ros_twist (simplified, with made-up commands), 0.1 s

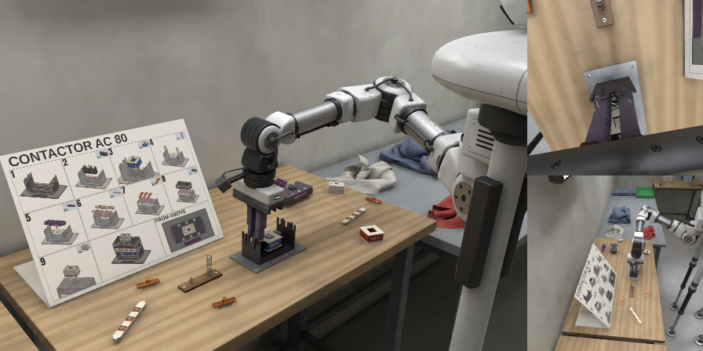R 558 318 927, 3 2 -100, 96 27 3, 12. Base. Camera -334 789 1465, 82 -44 -37, -47 -88 2

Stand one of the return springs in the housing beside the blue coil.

twist: {linear: {x: 0.002, y: 0.000, z: -0.023}, angular: {x: 0.00, y: 0.00, z: 0.00}}
gripper: {position: 0.009}
cmd_vel: {linear: {x: 0.000, y: 0.000}, angular: {z: 0.00}}
